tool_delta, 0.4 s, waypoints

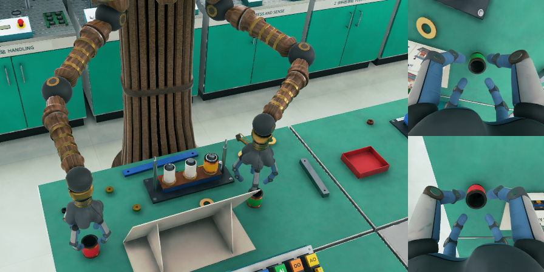R -328 1378 1037, 0 100 0, 92 0 -38, 74, tips 0 -47 179, 47 0 179, 0 47 179, -47 0 179. L 273 1352 1318, -1 100 1, 7 -1 100, 75, tips 0 47 179, 47 0 179, 0 -47 179, -47 0 179. Base. Camera 1478, 4 65 76, 100 -6 0

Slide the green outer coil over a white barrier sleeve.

R500500500500500498500t500500500i500500500m500500500r500500500 L481488527501499497499t500499500i500500500m500500500r500500500 B501501500
